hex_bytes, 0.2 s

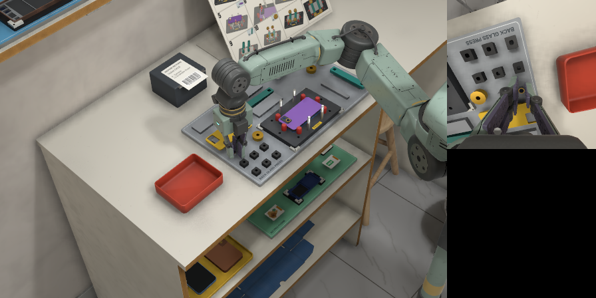R -31 1197 1107, 0 100 0, -86 0 -50, 11. Base. Camera 2080, -4 73 68, 100 5 0

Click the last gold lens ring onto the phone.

7FC7FB7AD800800800ECC800800800
